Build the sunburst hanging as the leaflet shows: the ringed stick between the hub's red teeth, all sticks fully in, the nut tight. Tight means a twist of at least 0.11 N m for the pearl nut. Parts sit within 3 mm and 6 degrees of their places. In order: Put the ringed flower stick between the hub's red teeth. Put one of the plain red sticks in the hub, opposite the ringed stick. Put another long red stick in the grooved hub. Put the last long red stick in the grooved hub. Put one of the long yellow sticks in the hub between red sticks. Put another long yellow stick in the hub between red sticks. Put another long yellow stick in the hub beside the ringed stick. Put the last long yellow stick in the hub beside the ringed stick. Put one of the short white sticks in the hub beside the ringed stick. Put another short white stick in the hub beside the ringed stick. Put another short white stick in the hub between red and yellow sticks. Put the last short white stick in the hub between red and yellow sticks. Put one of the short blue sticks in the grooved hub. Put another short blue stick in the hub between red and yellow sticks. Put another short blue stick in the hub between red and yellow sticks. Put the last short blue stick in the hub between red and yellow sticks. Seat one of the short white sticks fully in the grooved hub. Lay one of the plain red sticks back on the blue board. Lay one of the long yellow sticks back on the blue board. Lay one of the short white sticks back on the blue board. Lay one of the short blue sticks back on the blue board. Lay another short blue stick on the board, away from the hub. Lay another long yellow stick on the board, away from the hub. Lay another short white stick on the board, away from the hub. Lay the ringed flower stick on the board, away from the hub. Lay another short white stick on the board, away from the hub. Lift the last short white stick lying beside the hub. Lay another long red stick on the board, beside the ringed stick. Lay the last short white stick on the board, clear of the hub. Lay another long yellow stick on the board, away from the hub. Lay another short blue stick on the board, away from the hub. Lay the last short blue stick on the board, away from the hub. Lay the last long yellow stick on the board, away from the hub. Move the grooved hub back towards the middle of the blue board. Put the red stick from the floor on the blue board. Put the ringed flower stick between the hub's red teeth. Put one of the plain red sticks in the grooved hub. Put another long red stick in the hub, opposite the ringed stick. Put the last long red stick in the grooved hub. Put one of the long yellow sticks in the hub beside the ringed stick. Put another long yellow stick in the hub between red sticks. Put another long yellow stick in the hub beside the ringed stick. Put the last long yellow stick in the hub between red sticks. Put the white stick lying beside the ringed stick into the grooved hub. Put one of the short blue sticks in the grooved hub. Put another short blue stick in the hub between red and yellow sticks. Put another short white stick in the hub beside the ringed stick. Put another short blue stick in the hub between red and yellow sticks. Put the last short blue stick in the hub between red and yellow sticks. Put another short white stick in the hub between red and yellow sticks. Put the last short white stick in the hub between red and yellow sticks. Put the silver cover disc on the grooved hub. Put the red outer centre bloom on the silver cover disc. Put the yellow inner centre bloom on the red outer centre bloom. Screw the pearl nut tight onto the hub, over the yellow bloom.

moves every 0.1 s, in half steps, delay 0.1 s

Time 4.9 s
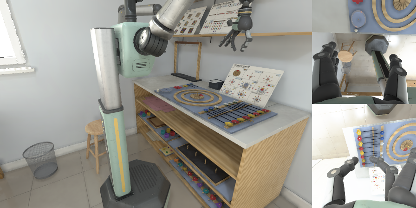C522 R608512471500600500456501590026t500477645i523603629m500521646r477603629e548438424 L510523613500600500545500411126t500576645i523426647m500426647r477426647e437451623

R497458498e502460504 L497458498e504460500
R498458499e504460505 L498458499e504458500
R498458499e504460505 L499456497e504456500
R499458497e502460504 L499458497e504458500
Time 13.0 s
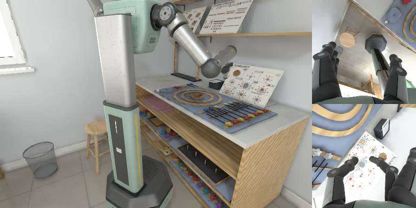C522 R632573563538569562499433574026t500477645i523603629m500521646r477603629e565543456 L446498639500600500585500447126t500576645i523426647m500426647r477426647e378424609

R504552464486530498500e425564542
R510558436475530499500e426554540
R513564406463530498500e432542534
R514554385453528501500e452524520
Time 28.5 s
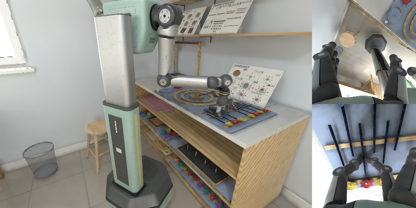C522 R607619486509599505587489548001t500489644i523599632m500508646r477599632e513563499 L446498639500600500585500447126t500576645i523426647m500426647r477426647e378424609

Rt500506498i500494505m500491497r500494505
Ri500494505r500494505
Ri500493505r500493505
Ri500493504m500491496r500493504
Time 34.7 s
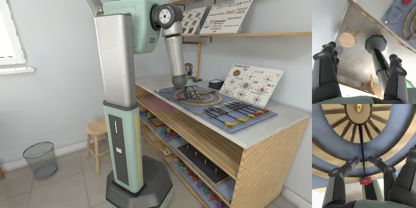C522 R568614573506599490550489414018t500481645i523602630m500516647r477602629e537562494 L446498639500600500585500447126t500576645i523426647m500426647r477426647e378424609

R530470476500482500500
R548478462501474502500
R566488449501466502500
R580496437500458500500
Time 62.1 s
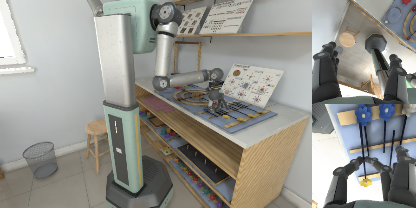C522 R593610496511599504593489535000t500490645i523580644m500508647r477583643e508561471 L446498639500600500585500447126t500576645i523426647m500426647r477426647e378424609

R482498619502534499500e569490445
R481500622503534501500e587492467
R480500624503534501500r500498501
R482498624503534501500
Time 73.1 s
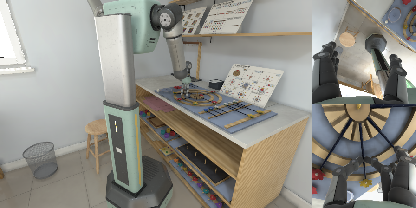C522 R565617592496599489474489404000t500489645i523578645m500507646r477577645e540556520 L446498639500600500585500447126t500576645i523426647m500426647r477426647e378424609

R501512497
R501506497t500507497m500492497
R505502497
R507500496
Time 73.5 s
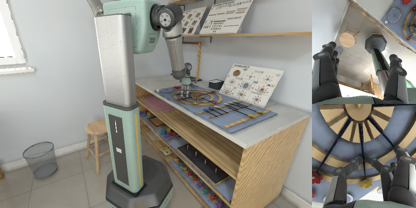C522 R565619592496599489474489404000t500490644i523578645m500508646r477577645e538557521 L446498639500600500585500447126t500576645i523426647m500426647r477426647e378424609

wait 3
Rt500503499m500495498
Rt500499500m500499500
Rm500501500
Rt500499500
Rt500499500m500501500
Rt500499500m500501500
Rt500495500i500502499m500506500r500502499
Rt500493500i500512494m500507500r500512494
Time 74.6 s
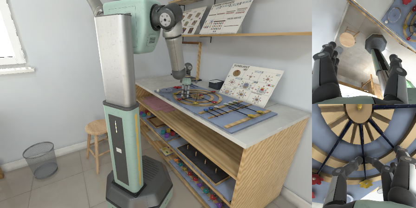C522 R566619592496599489474489404006t500487645i523578645m500511647r477577645e539556521 L446498639500600500585500447126t500576645i523426647m500426647r477426647e378424609

Rt500495500i500517491r500517491
Ri500516490
Ri500512491r500513491
Ri500508493r500509492
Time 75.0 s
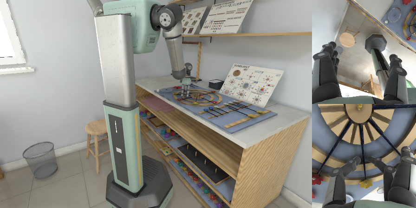C522 R566619592496599489474489404016t500482645i523595635m500516647r477594636e539556521 L446498639500600500585500447126t500576645i523426647m500426647r477426647e378424609

R501494497i500507494r500508493
R501486497
R503476496i500503498
R505468493500496500500
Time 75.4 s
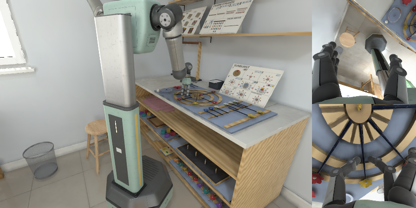C522 R566617592497599489474489404017t500482645i523601630m500517647r477602630e541556520 L446498639500600500585500447126t500576645i523426647m500426647r477426647e378424609

R512466483500490500500
R523468470500480500500
R536478457500468500500
R549488442501456502500
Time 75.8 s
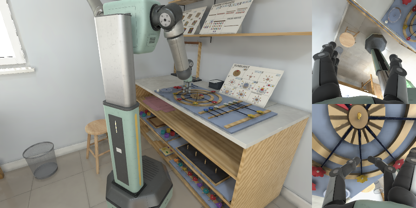C522 R569610587498599489486489402017t500482645i523603629m500517647r477602629e548556513 L446498639500600500585500447126t500576645i523426647m500426647r477426647e378424609

R561494426501446502500
R573498414500438500500
R578500407500432500500
R579500404500428500500
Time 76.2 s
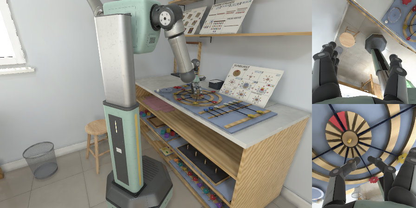C522 R584609571503599489528489405017t500482645i523603629m500517647r477602629e549559497 L446498639500600500585500447126t500576645i523426647m500426647r477426647e378424609

R581500403502426499500
R583500402502426499500
R579500404500428500500
R581500403499426498500
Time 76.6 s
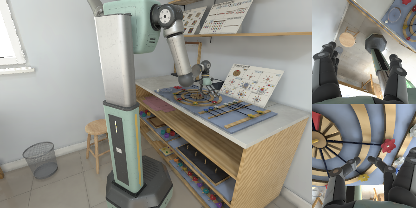C522 R602609550508599493574490434017t500482645i523603629m500517647r477602629e542561486 L446498639500600500585500447126t500576645i523426647m500426647r477426647e378424609

R580500406499426498500
R580500406500428500500
R581500403500426500500
R579500404502428499500
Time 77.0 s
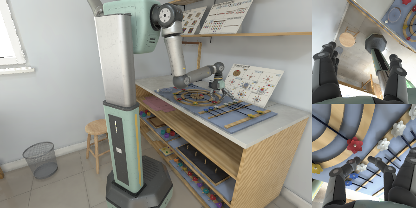C522 R620610529510599498598490483017t500482645i523603629m500517647r477602629e536562489 L446498639500600500585500447126t500576645i523426647m500426647r477426647e378424609

R574504411502432499500
R565508420499438498500
R554512434499450498500
R543514447499462498500
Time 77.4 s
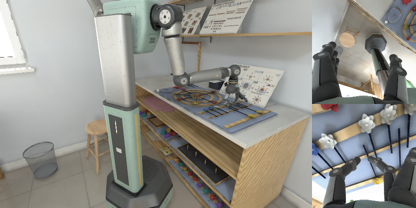C522 R637612510510599504593490536017t500482645i523603629m500517647r477602629e541561496 L446498639500600500585500447126t500576645i523426647m500426647r477426647e378424609

R530514462499474498500
R516510478500484500500
R506504490
hold
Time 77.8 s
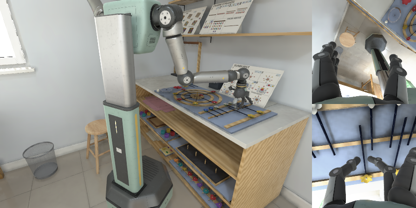C522 R641614505509599506587490548017t500482645i523603629m500517647r477602629e546560496 L446498639500600500585500447126t500576645i523426647m500426647r477426647e378424609

hold
R499498498
hold
R499506498500498500500t500503500m500496499
R497518499t500504500m500494499
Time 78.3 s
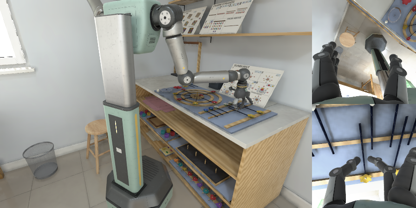C522 R642614504509599505587489548017t500482645i523603629m500517647r477602629e545560496 L446498639500600500585500447126t500576645i523426647m500426647r477426647e378424609

R497524499t500504500m500495500
R497522499t500504500m500496500
R499514498t500504500m500496500
Rt500504500m500495500
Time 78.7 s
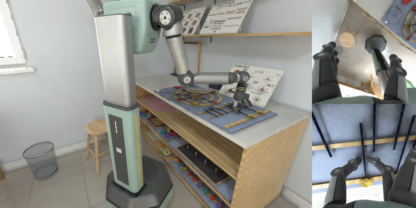C522 R641619505509599505587490549007t500487645i523603629m500511647r477602629e545560496 L446498639500600500585500447126t500576645i523426647m500426647r477426647e378424609

Rt500504500m500495500
Rt500504500m500498500
Rt500501499m500496498r500500501
Rt500504498i500497503m500491495r500496504
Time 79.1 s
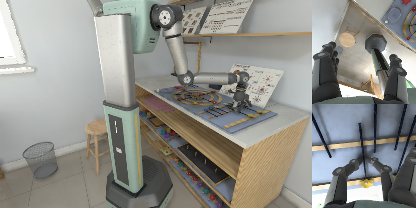C522 R641619504509599505587490549002t500489645i523603629m500508647r477603629e545560496 L446498639500600500585500447126t500576645i523426647m500426647r477426647e378424609

Rt500505498i500492506m500490495r500494505
Ri500492506r500492506
Ri500494505r500493505
Ri500493505r500493505
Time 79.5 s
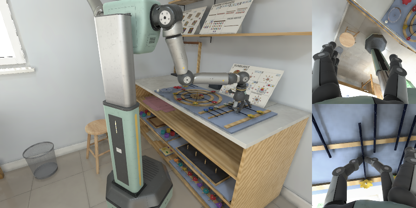C522 R641619504509599505587490549001t500489644i523595635m500507646r477595635e545560496 L446498639500600500585500447126t500576645i523426647m500426647r477426647e378424609

Rr500493504
R500498500i500493504r500493504
R500490500i500493504r500493504
R500480500t500506498i500493504r500493504
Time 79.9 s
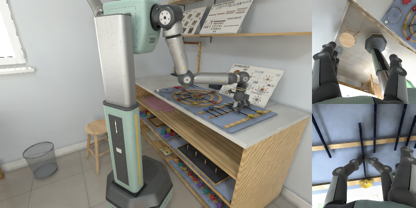C522 R641618505509599505587489549001t500489645i523586641m500507646r477586641e545560496 L446498639500600500585500447126t500576645i523426647m500426647r477426647e378424609

R497470499i500493504m500492497r500493503
R494466510502496499500i500494503r500493503
R488468526502492499500
R482474549500484500500
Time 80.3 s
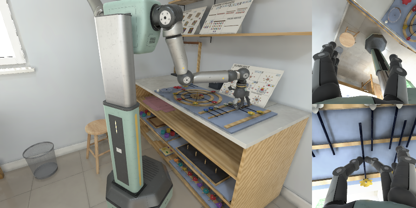C522 R640612507510599506585489551001t500490644i523580644m500508646r477579644e544560497 L446498639500600500585500447126t500576645i523426647m500426647r477426647e378424609

R473482572500476500500i500497501m500491496r500499501
R467490590500472500500
R462496602500468500500
R458498608501466502500
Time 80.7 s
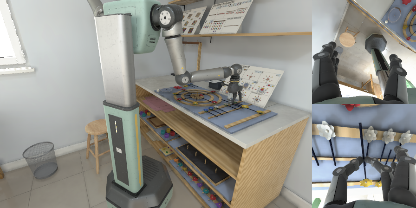C522 R634610527508599507573489568001t500490644i523577645m500508646r477578645e541561501 L446498639500600500585500447126t500576645i523426647m500426647r477426647e378424609

R459498610501466502500
R459498610502466499500
R459500610502466499500
R460502607503466501500
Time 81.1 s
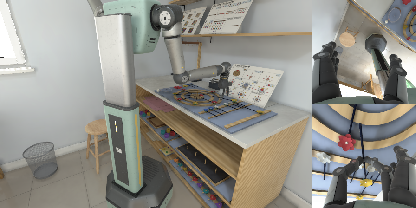C522 R624610551506599509553489584001t500490644i523577645m500508646r477578645e539560506 L446498639500600500585500447126t500576645i523426647m500426647r477426647e378424609

R460506607503466501500
R465510599503470501500
R471514580500476500500
R479514556500482500500
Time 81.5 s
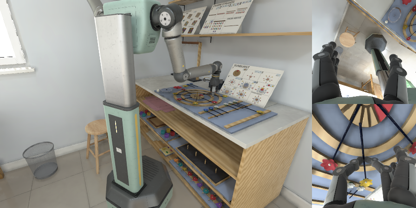C522 R617612573503599510532489594001t500490644i523577645m500508646r477578645e541558513 L446498639500600500585500447126t500576645i523426647m500426647r477426647e378424609

R487510531503490501500
R495506512503496501500
R496502502
hold
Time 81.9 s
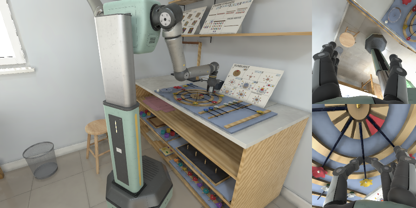C522 R615614577503599511528489595001t500490644i523577645m500508646r477578645e542558515 L446498639500600500585500447126t500576645i523426647m500426647r477426647e378424609

hold
hold
R499508498
R497516499500498500500
R499518498
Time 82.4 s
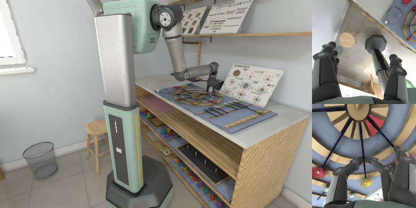C522 R615615578502599511528489595001t500490644i523577645m500508646r477578645e542558515 L446498639500600500585500447126t500576645i523426647m500426647r477426647e378424609

R499514498
R499510498
R498508496
R496504497
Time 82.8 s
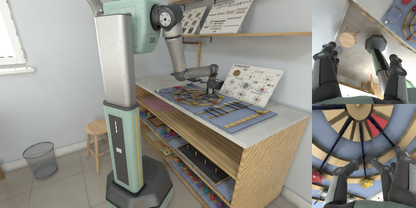C522 R615618578502599511527489596001t500490644i523577645m500508646r477578645e542558514 L446498639500600500585500447126t500576645i523426647m500426647r477426647e378424609

R493500499
hold
hold
hold
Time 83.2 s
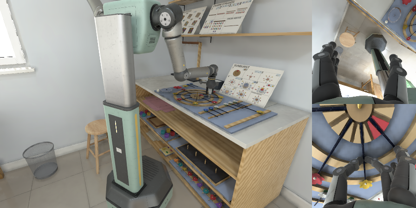C522 R614619578502599511527489596004t500488645i523578645m500510647r477578645e541558514 L446498639500600500585500447126t500576645i523426647m500426647r477426647e378424609

hold
Rt500504498m500493497
Rt500501499m500498499
Rt500499500m500501500
hold
Rt500499500m500501500
Rt500499500m500501500
Rt500496500m500503500
Rt500493500i500507497m500506500r500508496
Rt500494500i500510495m500506500r500516491
Ri500521487r500517490
Ri500515490r500515490
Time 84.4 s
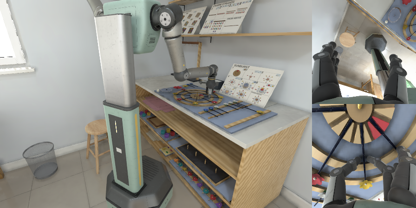C522 R614619578502599511527489596015t500483645i523588640m500515647r477591638e541558514 L446498639500600500585500447126t500576645i523426647m500426647r477426647e378424609

Ri500513490r500511492
R501496497i500507494r500507494
R501490497i500505496
R501480497r500501499
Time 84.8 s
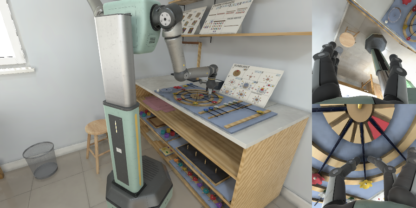C522 R614618578502599511527489596017t500482645i523601630m500516647r477600632e541558514 L446498639500600500585500447126t500576645i523426647m500426647r477426647e378424609

R504472494500502500500r500504496
R511468486500506500500r500504496
R526468467500512500500r500504496
R545474446500520500500r500502498
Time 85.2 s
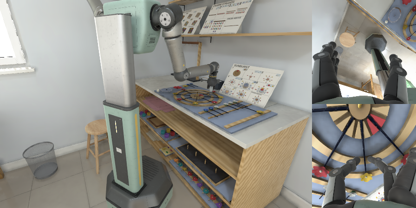C522 R617612574503599511531489594017t500482645i523602629m500516647r477599632e542558514 L446498639500600500585500447126t500576645i523426647m500426647r477426647e378424609

R562484424500528500500
R575492408500534500500
R582496400500536500500
R583498398499538498500r500502498
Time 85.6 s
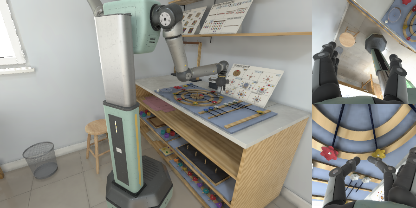C522 R632609556505599510553489584017t500482645i523602629m500516647r477599633e547557510 L446498639500600500585500447126t500576645i523426647m500426647r477426647e378424609

R581498399499538498500
R581500399499538498500
R580504401499536498500r500503498
R578510402500536500500
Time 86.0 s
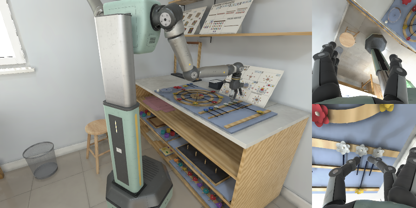C522 R653611531508599508577489563017t500482645i523602629m500516647r477598633e558554505 L446498639500600500585500447126t500576645i523426647m500426647r477426647e378424609

R569512416500532500500r500504496
R555514432499526498500r500504496
R534512456497516499500r500503497
R517508476499508498500
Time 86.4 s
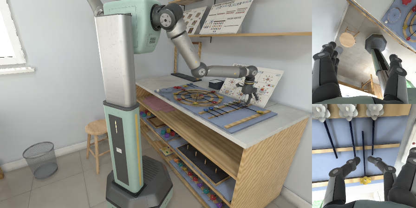C522 R663613519509599506586489550017t500482645i523602629m500516647r477602630e568548501 L446498639500600500585500447126t500576645i523426647m500426647r477426647e378424609

R504502491
R498498496
hold
hold
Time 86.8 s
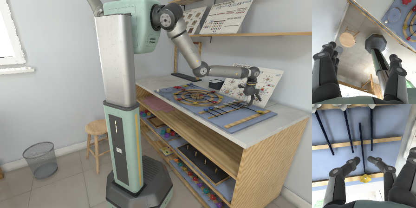C522 R664614518510599506587489549017t500482645i523602629m500516647r477602629e568548501 L446498639500600500585500447126t500576645i523426647m500426647r477426647e378424609

hold
hold
hold
R496498500
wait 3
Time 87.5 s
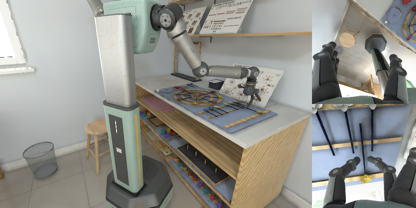C522 R663614518510599506587489549017t500482645i523602629m500516647r477602629e568549501 L446498639500600500585500447126t500576645i523426647m500426647r477426647e378424609

R499510498t500503500m500496500
R499522498t500504500m500495500
R498524501m500495500
R497518499t500504500m500495500
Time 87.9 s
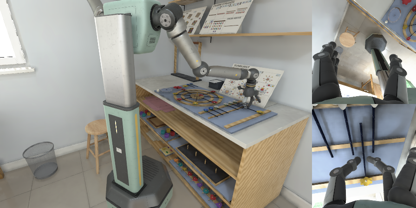C522 R663618518509599506587489549010t500484645i523602629m500512647r477602629e569548501 L446498639500600500585500447126t500576645i523426647m500426647r477426647e378424609

R499508498t500504500m500495500
Rt500504501m500495500
Rm500494500
Rm500498500
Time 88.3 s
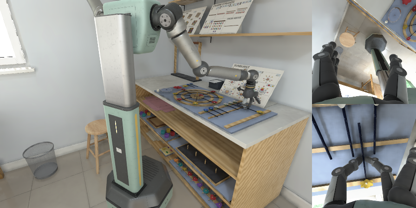C522 R663619518510599506587489549002t500488645i523602629m500508648r477602629e569548501 L446498639500600500585500447126t500576645i523426647m500426647r477426647e378424609

Rt500502499i500499501m500494497r500499501
Rt500505497i500494505m500490495r500495504
Rm500490495r500494505
Rt500507497i500494505m500490495r500494505
Ri500494505m500490496r500494505
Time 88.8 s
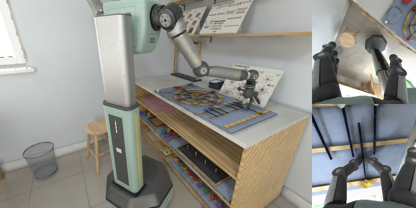C522 R663619518510599506587489549001t500488644i523598633m500506646r477598633e569548501 L446498639500600500585500447126t500576645i523426647m500426647r477426647e378424609

Ri500493505r500494505
Ri500493505r500493505
R497494499i500493504r500493504
R498484501i500493504r500493504
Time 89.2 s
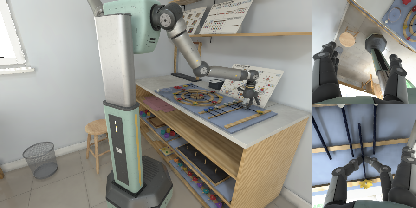C522 R663619518510599506587489549000t500488644i523590639m500506647r477591638e569548501 L446498639500600500585500447126t500576645i523426647m500426647r477426647e378424609

R500474500i500494504r500493504
R496468502500498500500i500494503r500493504
R488466511500492500500r500493504
R480470523500482500500
